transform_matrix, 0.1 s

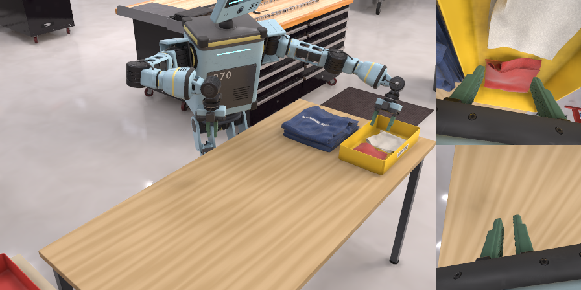R 451 -261 246, -1 0 -100, 52 86 -1, 16. L 509 586 110, 18 -46 -87, 93 37 -1, 70. Base. Camera 1933 -871 1138, -79 34 -51, 41 91 -2
right matrix: -0.857 0.515 -0.011 0.451 0.515 0.857 -0.002 -0.261 0.009 -0.007 -1.000 0.246; gripper: 0.016
left matrix: -0.327 0.928 0.181 0.509 0.804 0.374 -0.463 0.586 -0.497 -0.006 -0.868 0.110; gripper: 0.070
base: 0.000 0.000 0.000

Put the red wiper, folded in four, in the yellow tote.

right matrix: -0.857 0.515 -0.011 0.452 0.515 0.857 -0.002 -0.261 0.009 -0.007 -1.000 0.246
left matrix: -0.340 0.924 0.174 0.512 0.821 0.382 -0.425 0.578 -0.459 -0.002 -0.889 0.104; gripper: 0.038
